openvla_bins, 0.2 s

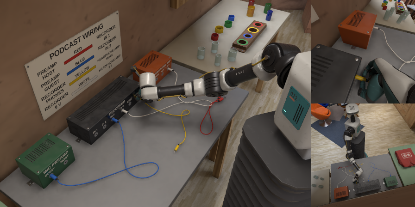R -82 -22 1612, -49 62 61, 57 -30 76, 6, tips 16 31 106, 18 60 108, 7 45 63, -10 43 57, -22 41 52. Base. Camera 1106, 0 -74 -67

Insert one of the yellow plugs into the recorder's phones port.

141 124 110 128 126 126 33 128 129 128 128 128 128 128 127 132 128 127 130 128 127 130 128 128 128
